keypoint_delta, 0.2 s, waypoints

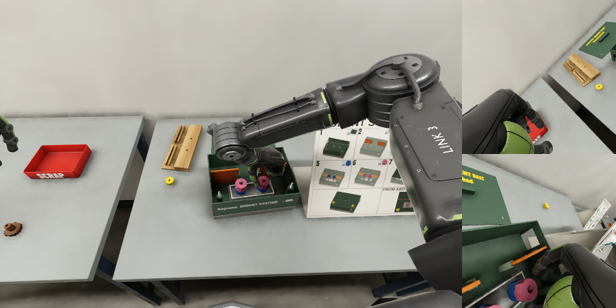R 96 529 370, 12 98 -15, 79 0 61, 40, tips 15 19 124, 24 74 126, 7 75 125, -10 41 66, -21 39 59. L -404 299 260, -1 100 0, -15 0 -99, 11, tips 15 -29 124, 15 -65 126, 6 -44 74, -10 -40 66, -21 -39 59. Base. Camera 635, 0 76 65, 100 0 0

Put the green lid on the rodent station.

R499475505503500502495500498t500499500m500500500r500500500l500500500 L500502500501499504499500495t500500500i500500500m500500500r500500500l501500499 B500500500
